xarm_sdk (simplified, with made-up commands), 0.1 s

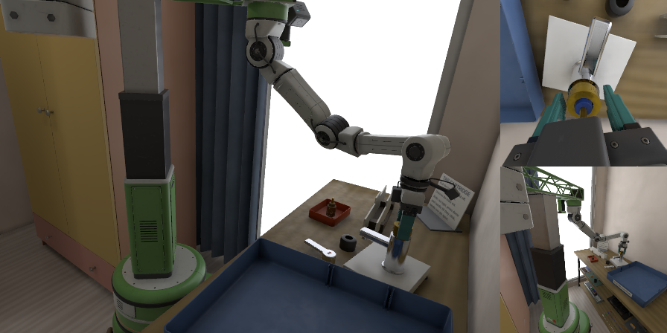R 656 -489 161, 0 0 -100, 48 88 0, 60. Base. Camera 129 -1162 582, 14 93 -34, 99 -13 5
arm.set_servo_cartesian([656.1, -489.4, 161.3, -179.8, -0.1, 151.1])
arm.set_gripper_position(543)
base.move(0.0, 0.0, 0.0)

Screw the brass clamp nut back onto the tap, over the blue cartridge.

arm.set_servo_cartesian([656.2, -489.6, 161.9, -180.2, 0.3, 178.6])
base.move(0.0, -0.1, 0.0)
